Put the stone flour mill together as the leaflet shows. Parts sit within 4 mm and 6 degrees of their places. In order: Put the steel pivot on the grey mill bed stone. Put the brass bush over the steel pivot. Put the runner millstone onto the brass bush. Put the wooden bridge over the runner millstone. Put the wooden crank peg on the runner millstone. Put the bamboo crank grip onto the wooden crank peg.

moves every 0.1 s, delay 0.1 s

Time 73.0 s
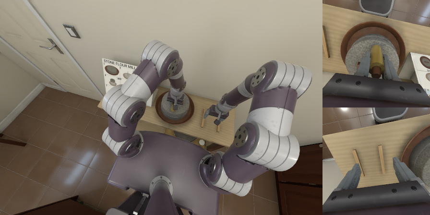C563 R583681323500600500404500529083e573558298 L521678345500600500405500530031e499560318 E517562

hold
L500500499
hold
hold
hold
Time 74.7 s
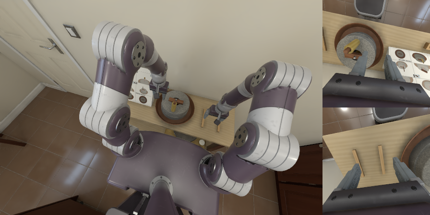C563 R583681323500600500404500529083e573559298 L493652348501600500404501530044e476541307 E517562

L482502500
L494500499
L499500499
hold
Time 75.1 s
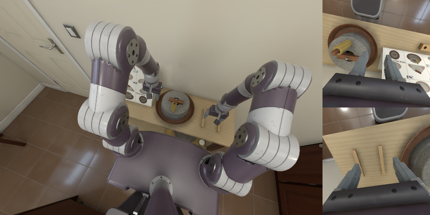C563 R583681323500600500404500529083e573559298 L488653348500600500405500530044e474541307 E517562

hold
hold
hold
hold
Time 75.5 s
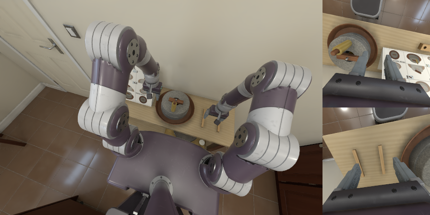C563 R583681323500600500404500529083e573559298 L488653348500600500405500530044e475542307 E517562

hold
hold
hold
hold
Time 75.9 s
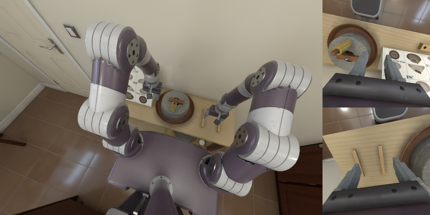C563 R583681323500600500404500529083e573559298 L488653348500600500405500530044e474542307 E517562

done
